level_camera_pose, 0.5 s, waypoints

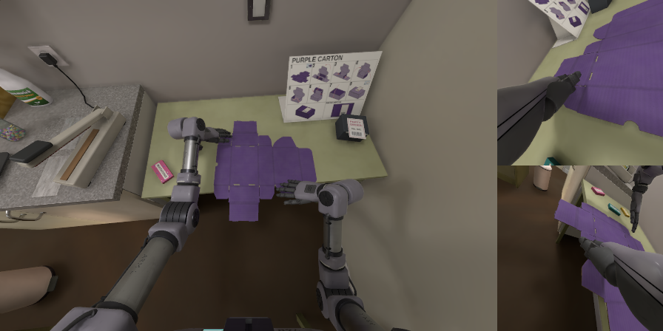R 222 702 147, 13 99 -6, -91 15 39, 30, tips 56 104 74, 30 143 97, 5 153 102, -20 145 98, -44 120 89. L -168 709 411, -2 99 -13, -72 -10 -68, 29, tips 56 -104 74, 30 -143 97, 5 -153 102, -20 -145 97, -44 -120 89. Base. Head 0 66. Camera 1511, 0 91 41, 100 0 0
R555676287513599494409515539030t500500500i500500500m500500500r500500500l500500500 L458677353498599487428490432029t500500500i500500500m500500500r500500500l500500500 B500500500 E500500

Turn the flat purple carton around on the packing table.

R556682283512599493408514538029i500499500l500502496 L458685357499599489429491430029i500501500l500498496
